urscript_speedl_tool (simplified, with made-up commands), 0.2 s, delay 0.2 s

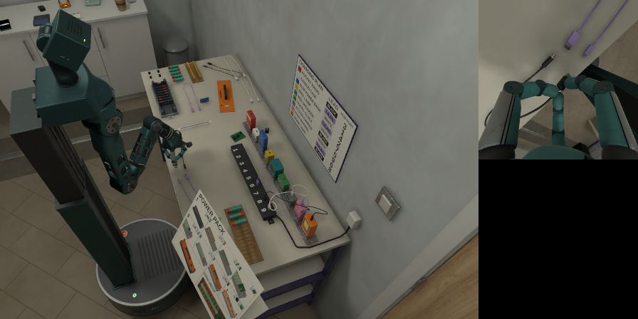R -286 1247 1029, 2 98 -18, -81 -9 -58, 9, tips 0 -9 136, 18 10 149, -7 4 137. Base. Camera 1298, 1 77 64, 100 -1 0

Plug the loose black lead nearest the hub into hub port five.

speedl(in_tool([0.000, 0.000, 0.000, 0.00, 0.00, 0.00]), a=5)
rq_move(255)
set_thumb([0.000, 0.000, 0.000])
set_index([-0.017, -0.008, 0.006])
set_middle([0.000, 0.000, 0.000])
set_base([0.000, 0.000, 0.00])
